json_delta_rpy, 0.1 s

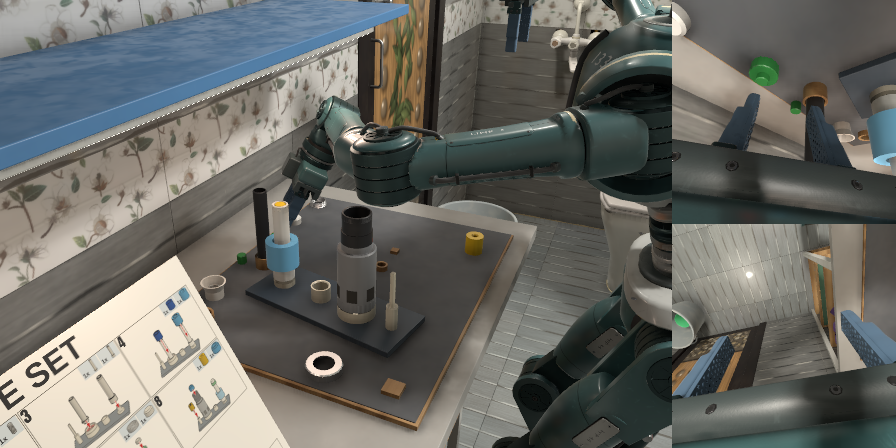R 309 -298 1191, 0 0 -100, 0 100 0, 110. L 602 172 934, 41 27 -87, -54 84 1, 49. Base. Camera 67 1016 1427, 40 -79 -46, -89 -45 -1

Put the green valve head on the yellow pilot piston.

{"left": {"position": {"x": 8.2, "y": -2.9, "z": -6.4}, "rotation": {"roll": 0.3, "pitch": -0.5, "yaw": 1.0}}}
